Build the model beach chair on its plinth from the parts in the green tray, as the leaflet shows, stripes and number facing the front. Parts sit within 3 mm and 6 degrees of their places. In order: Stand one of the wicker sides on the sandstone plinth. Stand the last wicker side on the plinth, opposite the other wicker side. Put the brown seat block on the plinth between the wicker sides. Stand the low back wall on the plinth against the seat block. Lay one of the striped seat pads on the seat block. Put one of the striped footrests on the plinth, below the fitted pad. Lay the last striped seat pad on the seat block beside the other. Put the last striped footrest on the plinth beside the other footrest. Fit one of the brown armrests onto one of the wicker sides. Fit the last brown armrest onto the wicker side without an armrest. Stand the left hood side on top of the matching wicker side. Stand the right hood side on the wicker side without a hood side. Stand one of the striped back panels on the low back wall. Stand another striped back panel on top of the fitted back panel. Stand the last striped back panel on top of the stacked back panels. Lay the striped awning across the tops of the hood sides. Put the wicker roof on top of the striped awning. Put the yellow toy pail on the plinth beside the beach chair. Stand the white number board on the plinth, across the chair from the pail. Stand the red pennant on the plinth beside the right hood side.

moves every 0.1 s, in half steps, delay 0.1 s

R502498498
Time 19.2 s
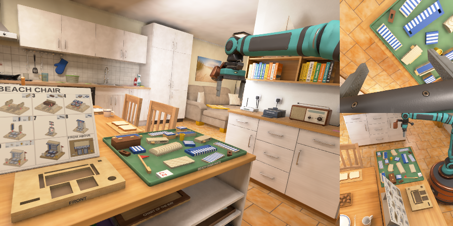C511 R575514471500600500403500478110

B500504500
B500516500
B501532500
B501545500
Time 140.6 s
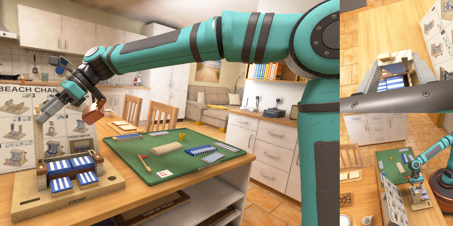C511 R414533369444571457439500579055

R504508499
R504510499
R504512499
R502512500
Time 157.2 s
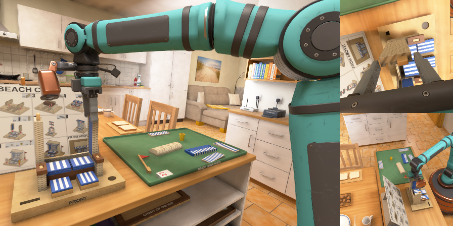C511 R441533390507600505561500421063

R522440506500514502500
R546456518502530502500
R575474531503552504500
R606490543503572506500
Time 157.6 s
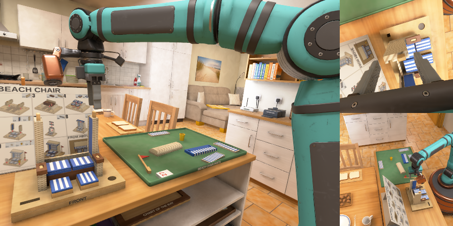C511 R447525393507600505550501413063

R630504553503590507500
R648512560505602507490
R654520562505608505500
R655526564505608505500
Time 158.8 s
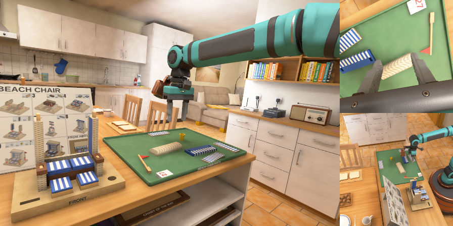C511 R517540423501600501406502466053

R648560562500604502500
R646566560500602502500
R644574560500600502500
R635580556500592500500
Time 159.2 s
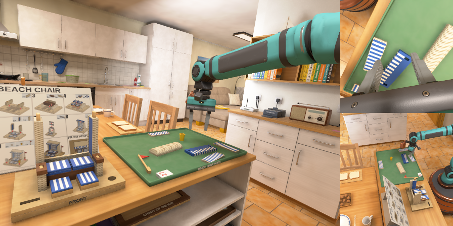C511 R540551433500600500403500523053

R622586552500584500500
R602586542500570498500
R577584532500554498500
R551570521502536498500
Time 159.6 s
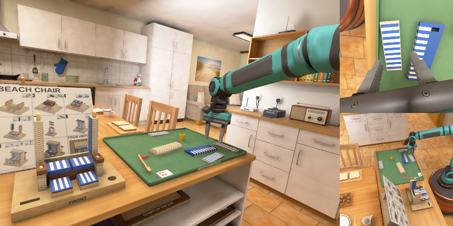C511 R558565441499600499421500562053

R529556511
R515536503502508500500
R506520501
hold
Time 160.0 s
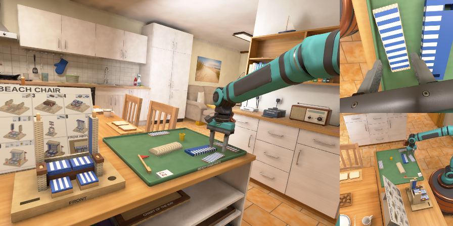C511 R561572442499600500427500568053

hold
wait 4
R498498498
hold
hold
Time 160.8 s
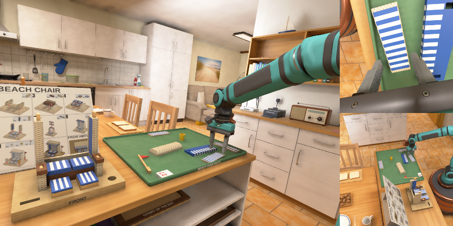C511 R561573443499600500427500568053

hold
R500516498
R500534498500498500500
R500544498
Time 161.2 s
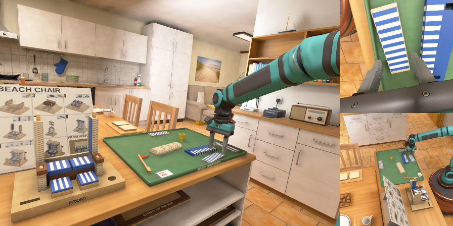C511 R561575443500600500427500568053

R500542500
R502528500
R502516498500500500460
R502506498500500500460
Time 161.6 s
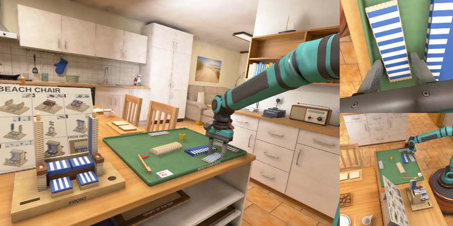C511 R561581443500600500426500567053

R500500498500500500460
R500500498500500500490
R500496498500500500490
R500484498500500500490
R499468494
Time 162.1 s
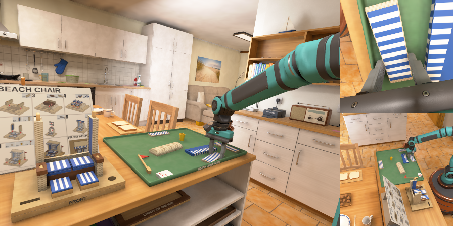C511 R561580443500600500426500567044

R490444479
R475426456500502500500
R453416425
R434414398500504500500
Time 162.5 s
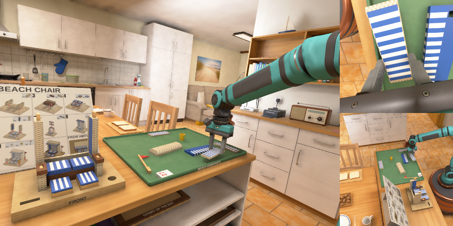C511 R558571437500600500427500568044

R417422383500504500500
R403430376500506500500
R393438378
R386444379498506502500
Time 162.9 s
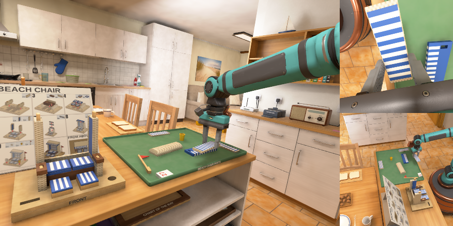C511 R543559418501600501429500570044

R380448384498506502500
R375452387498506502500
R368456393498506502500
R363458398498506502500
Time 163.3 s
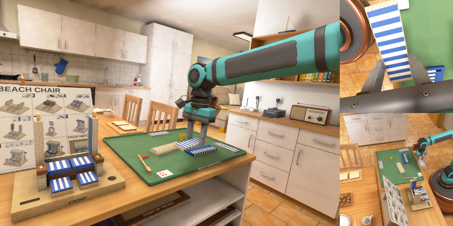C511 R524551401501600501431499572044

R358462405496506503500
R353464410496506501500
R348466417498506500500
R345470421498506500500
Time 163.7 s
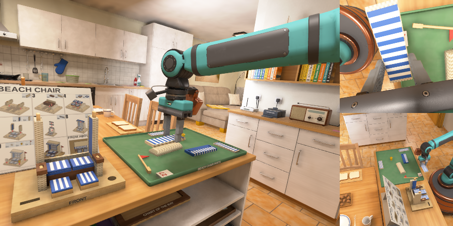C511 R501545386501600501434500575044

R340472430498506502500
R337476437498506502500
R333480446498506502500
R335486454498506502500
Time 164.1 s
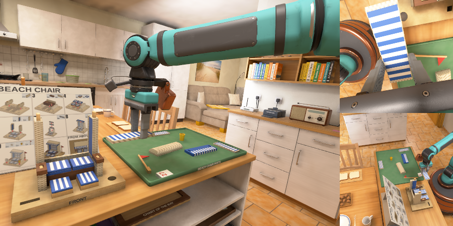C511 R475541376501600501436500577044

R342492463498506502500
R354498473
R379506482498504502500
R404518490
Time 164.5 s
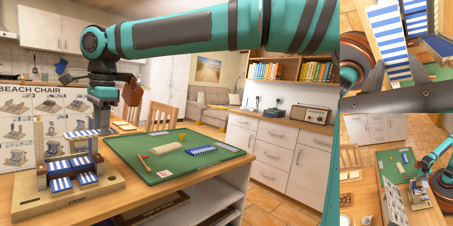C511 R451541371500600500438500579044

R440540495
R469560498
R489576498
R498578500
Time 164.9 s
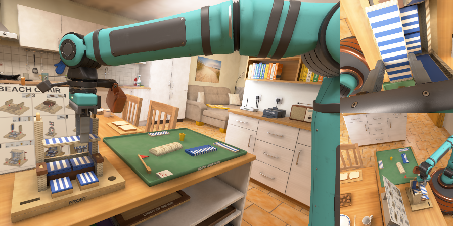C511 R443549370500600500439500579044

R502566500
R502548500
R502526498
R502512498
